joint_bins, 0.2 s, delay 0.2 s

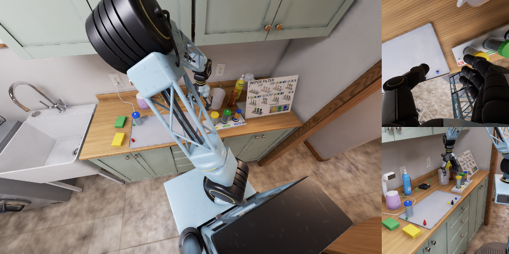R joints -40 33 -69 122 40 52 75, 558 -142 1108, 0 -1 -100, -60 -80 1, 78, tips 0 -51 176, 30 50 178, 0 50 178, -30 49 178. Torso joints 592. Camera 7 173 1733, 53 -24 -81, -41 -91 0

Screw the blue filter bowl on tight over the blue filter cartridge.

119 129 141 119 123 127 108 130 128 128 128 128 128 128 128 128 128 128 128 128 128
